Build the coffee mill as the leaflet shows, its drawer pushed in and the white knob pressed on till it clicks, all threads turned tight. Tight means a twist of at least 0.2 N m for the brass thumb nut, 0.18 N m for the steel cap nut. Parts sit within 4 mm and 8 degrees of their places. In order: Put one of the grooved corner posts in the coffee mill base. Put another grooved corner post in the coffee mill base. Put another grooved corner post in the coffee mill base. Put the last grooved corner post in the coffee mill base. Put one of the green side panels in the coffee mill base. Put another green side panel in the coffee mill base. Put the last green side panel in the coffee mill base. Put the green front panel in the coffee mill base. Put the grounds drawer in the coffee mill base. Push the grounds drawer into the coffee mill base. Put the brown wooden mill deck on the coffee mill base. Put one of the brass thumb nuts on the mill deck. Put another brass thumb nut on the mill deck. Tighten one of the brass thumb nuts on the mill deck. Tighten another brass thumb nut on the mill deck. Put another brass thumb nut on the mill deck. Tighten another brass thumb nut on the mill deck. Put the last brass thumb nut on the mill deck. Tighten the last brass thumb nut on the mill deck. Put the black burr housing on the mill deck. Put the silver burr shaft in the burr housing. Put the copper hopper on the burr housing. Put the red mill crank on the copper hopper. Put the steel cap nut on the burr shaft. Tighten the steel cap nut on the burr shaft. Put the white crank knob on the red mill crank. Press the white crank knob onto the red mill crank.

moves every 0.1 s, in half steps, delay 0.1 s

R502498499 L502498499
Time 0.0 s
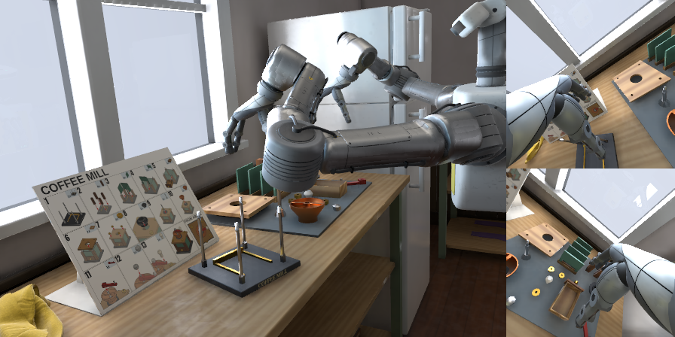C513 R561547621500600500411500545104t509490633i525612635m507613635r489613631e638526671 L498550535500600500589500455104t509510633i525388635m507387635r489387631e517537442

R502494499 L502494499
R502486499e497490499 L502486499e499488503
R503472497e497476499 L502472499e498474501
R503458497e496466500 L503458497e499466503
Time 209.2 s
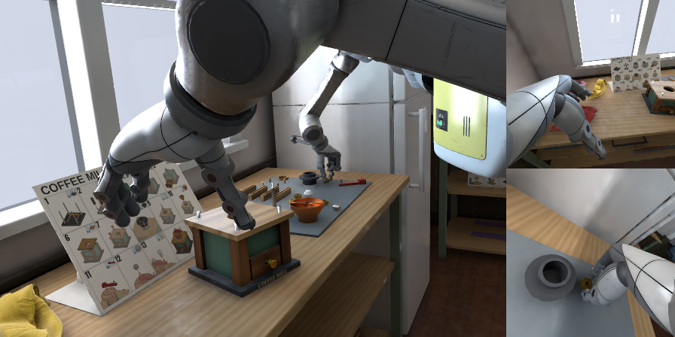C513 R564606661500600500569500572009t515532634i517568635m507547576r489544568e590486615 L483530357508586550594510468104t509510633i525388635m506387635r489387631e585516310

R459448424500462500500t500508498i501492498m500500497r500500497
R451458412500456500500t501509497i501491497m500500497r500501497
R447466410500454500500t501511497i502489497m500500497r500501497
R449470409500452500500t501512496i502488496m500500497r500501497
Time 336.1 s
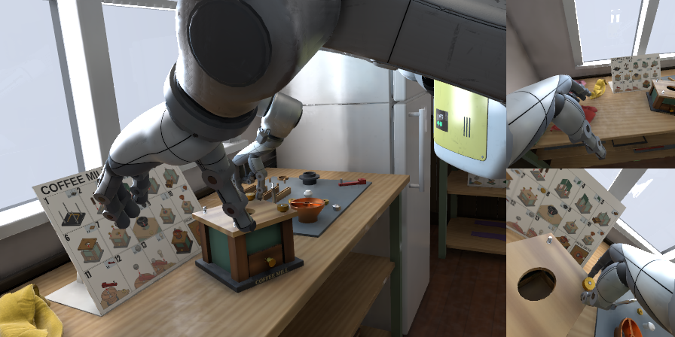C513 R494577523501600500414501551019t515526634i516575636m507547580r489543571e531475579 L483530356508586551594510468104t509510633i525388635m506387635r489387631e585516310

R504496502498474501500
R500498500498496501500
hold
Rt500501500i500498500
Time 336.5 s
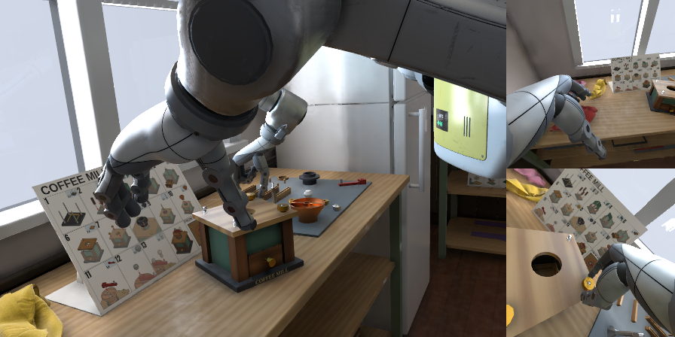C513 R494576523500600501402500521019t515526634i516575636m507547580r489543571e537473584 L483530356508586551594510468104t509510633i525388635m506387635r489387631e585516310

Rt501504500i500494500
hold
Rt500504501i500494500
Rt500503501i500499500
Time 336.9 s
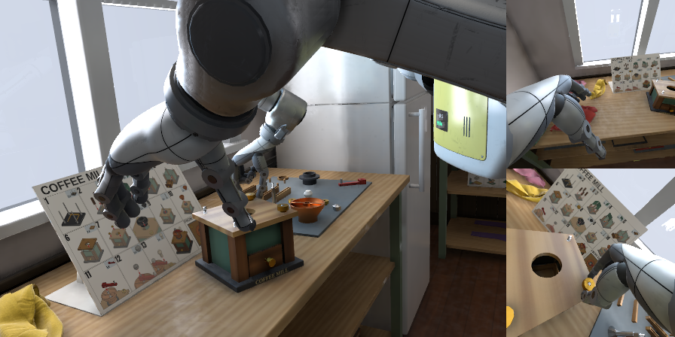C513 R494576523500600500402500521014t515529634i516571636m507547580r489543571e537473585 L483530356508586551594510468104t509510633i525388635m506387635r489387631e585516310

Rt501504500
Rt501506499
Rt500502499i500497499
Rt500506499i501491498m500500499r500501499
Rt501511497i502486496m500500496r500500497
R504500502500508500500t501515496i502483495r500500497
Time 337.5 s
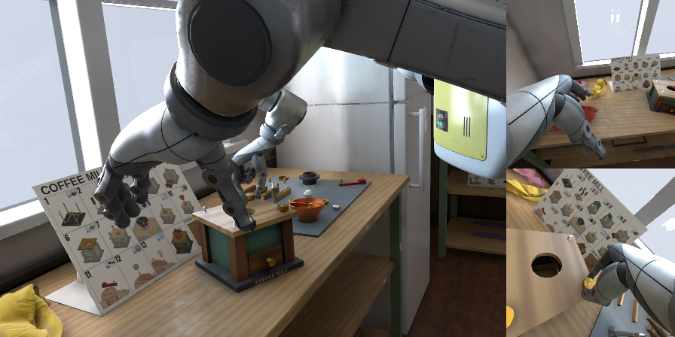C513 R494576523500600500402500521010t516533634i516571636m507548580r489543571e537473585 L483530356508586551594510468104t509510633i525388635m506387635r489387631e585516310

R502500503500546500500t501515495m500500497r500500497
R501498504500588500500t501514496m500500497r500500497
R501498502500608500500t501514496m500500497r500500497e436528430
R501498502501612502500t501515496m500500497r500500497
